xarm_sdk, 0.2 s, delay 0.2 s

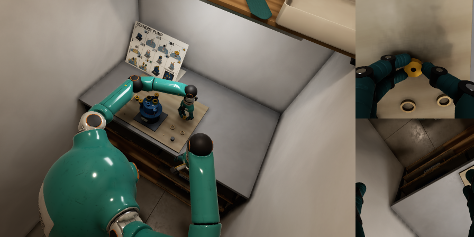R 325 -180 358, 0 0 -100, 0 100 0, 126, tips 0 -75 146, 12 74 147, -12 74 147. L 601 225 44, 1 -1 -100, 26 -97 1, 14, tips 0 17 145, 12 -13 146, -12 -16 147. Base. Camera 72 -377 1145, 36 45 -82, 87 -49 11
right.set_servo_cartesian([325.2, -180.3, 358.4, 180.0, 0.0, 180.0])
right.set_gripper_position(850)
right.move_thumb(0.0, -74.9, 145.6)
right.move_index(11.5, 73.6, 146.7)
right.move_middle(-11.5, 73.6, 146.7)
left.set_servo_cartesian([600.5, 224.6, 44.3, 179.6, -0.3, 15.0])
left.set_gripper_position(97)
left.move_thumb(0.0, 16.8, 145.1)
left.move_index(11.5, -13.3, 146.0)
left.move_middle(-11.5, -16.1, 146.7)
base.move(0.0, 0.0, 0.0)

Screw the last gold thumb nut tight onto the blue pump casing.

right.set_servo_cartesian([325.1, -180.3, 358.4, 180.0, 0.0, 180.0])
left.set_servo_cartesian([599.5, 224.4, 56.3, 179.6, -0.2, 15.0])
left.set_gripper_position(2)
left.move_thumb(0.0, 7.9, 142.2)
left.move_index(11.5, -7.7, 143.6)
left.move_middle(-11.5, -8.3, 143.8)
base.move(-0.1, 0.0, 0.0)
